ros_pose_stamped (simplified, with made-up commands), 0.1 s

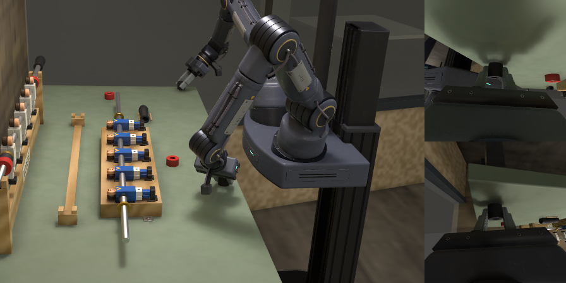R 308 -662 24, 68 18 -71, -25 97 0, 30. L 295 216 24, -36 -61 -70, 86 -51 0, 31. Base. Camera 638 1759 779, -18 -91 -38, -98 17 6
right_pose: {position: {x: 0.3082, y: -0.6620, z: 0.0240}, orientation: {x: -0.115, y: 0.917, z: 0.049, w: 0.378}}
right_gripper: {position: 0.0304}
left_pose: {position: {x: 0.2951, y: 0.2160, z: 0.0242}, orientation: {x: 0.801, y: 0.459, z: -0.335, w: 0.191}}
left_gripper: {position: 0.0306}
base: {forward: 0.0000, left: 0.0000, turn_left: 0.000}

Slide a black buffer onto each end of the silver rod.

right_pose: {position: {x: 0.3148, y: -0.6561, z: 0.0401}, orientation: {x: -0.134, y: 0.922, z: 0.054, w: 0.359}}
right_gripper: {position: 0.0004}
left_pose: {position: {x: 0.3054, y: 0.2298, z: 0.0435}, orientation: {x: 0.807, y: 0.471, z: -0.307, w: 0.180}}
left_gripper: {position: 0.0004}
base: {forward: 0.0001, left: 0.0000, turn_left: 0.000}
